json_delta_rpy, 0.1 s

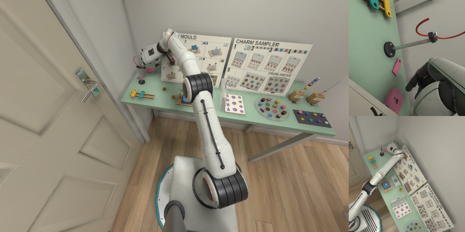R 799 457 47, 52 25 -82, -43 90 -1, 45, tips 21 21 177, 21 113 178, 9 62 106, -14 57 94, -30 56 85. Base. Camera 12 167 584, 55 7 -83, 13 -99 0

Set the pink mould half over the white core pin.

{"arm": {"position": {"x": -2.8, "y": -0.5, "z": -3.5}}}
